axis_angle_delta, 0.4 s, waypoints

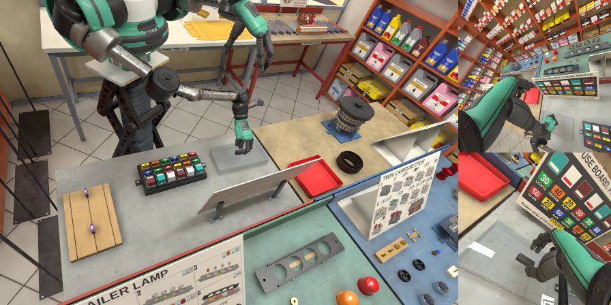R 530 66 91, 0 -1 -100, 80 -61 0, 37, tips 15 21 124, 24 72 125, 6 73 125, -10 40 66, -21 39 59. L 490 -85 554, 0 0 -100, -100 0 0, 96, tips 15 12 123, 21 -106 124, 4 -106 125, -13 -107 122, -28 -104 102. Base. Camera 710 -684 871, -20 64 -74, 86 48 19

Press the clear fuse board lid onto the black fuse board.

right position: -0.1 -0.1 -2.0; rotation: -0.07 0.17 -0.98 0.9; gripper: 2.6; thumb: 0.0 0.5 0.0; index: 0.0 -0.5 0.0; middle: 0.0 -0.4 0.0; little: 0.0 0.0 0.0
left position: 0.1 0.0 0.0; rotation: 0.53 -0.48 0.70 0.1
base: 0.0 0.0 0.1
